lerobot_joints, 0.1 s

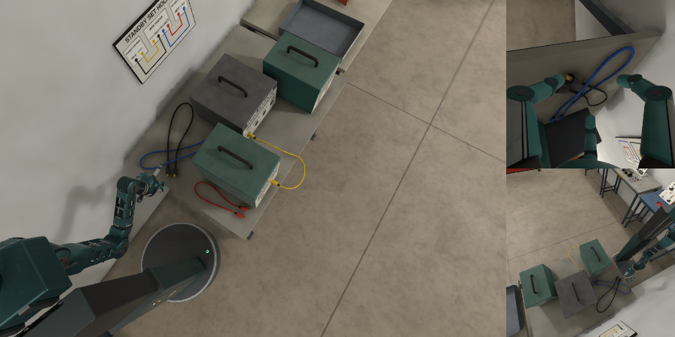R joints 56 2 117 -13 -110 -42, 313 -321 886, 54 -38 -75, 79 -10 61, 91, tips 0 -54 153, 47 27 153, -47 27 153. Torso joints 717. Base. Camera -278 -508 2102, 24 -16 -96, -64 -77 -3
{"j1.pos": 55.6, "j2.pos": 1.5, "j3.pos": 116.5, "j4.pos": -12.6, "j5.pos": -109.8, "j6.pos": -42.2, "grip.pos": 62, "thumb_x.pos": 0.0, "thumb_y.pos": -54.2, "thumb_z.pos": 152.7, "index_x.pos": 46.6, "index_y.pos": 26.9, "index_z.pos": 152.5, "middle_x.pos": -46.6, "middle_y.pos": 26.9, "middle_z.pos": 152.9, "t1.pos": 716.8, "forward.pos": 0.0, "left.pos": 0.0, "turn_left.pos": 0.0}

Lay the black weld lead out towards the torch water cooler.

{"j1.pos": 55.0, "j2.pos": 3.4, "j3.pos": 114.7, "j4.pos": -19.2, "j5.pos": -107.9, "j6.pos": -51.6, "grip.pos": 62, "thumb_x.pos": 0.0, "thumb_y.pos": -54.5, "thumb_z.pos": 152.7, "index_x.pos": 46.9, "index_y.pos": 27.0, "index_z.pos": 152.5, "middle_x.pos": -46.9, "middle_y.pos": 27.0, "middle_z.pos": 152.9, "t1.pos": 716.8, "forward.pos": 0.0, "left.pos": 0.0, "turn_left.pos": 0.0}
